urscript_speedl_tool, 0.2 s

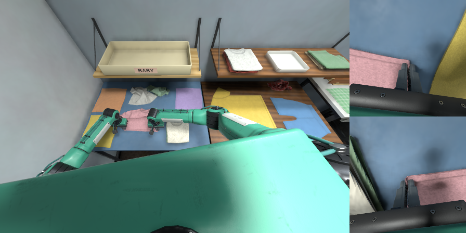R -131 832 368, -1 100 -1, -100 -1 -1, 4. L -395 832 377, 0 100 1, -100 0 0, 3. Base. Camera 846, 0 87 50, 100 0 0

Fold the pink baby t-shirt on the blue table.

speedl(in_tool([0.000, 0.001, -0.011, 0.00, 0.00, 0.00]), a=5) # right
rq_move(250) # right
speedl(in_tool([-0.004, -0.003, 0.000, 0.00, 0.00, 0.00]), a=5) # left
rq_move(250) # left
set_base([0.000, 0.000, 0.00])
